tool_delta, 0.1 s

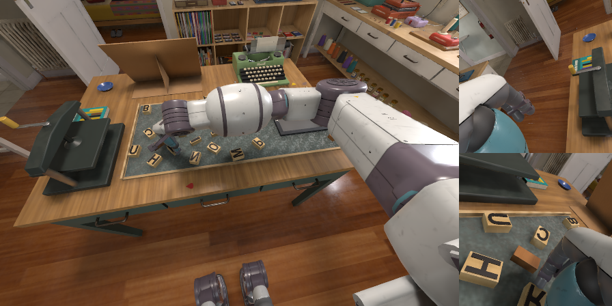R -240 524 373, 0 100 0, -73 0 68, 27, tips 22 25 153, 22 90 154, 8 54 88. L -598 168 15, 0 100 0, 67 0 -75, 119, tips 22 14 152, 30 -130 154, 6 -130 154. Base. Camera 563, 0 84 54, 100 0 0

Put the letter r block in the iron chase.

R500500484500500500485t501511498i501489498m500500496 L500500500 B500500500
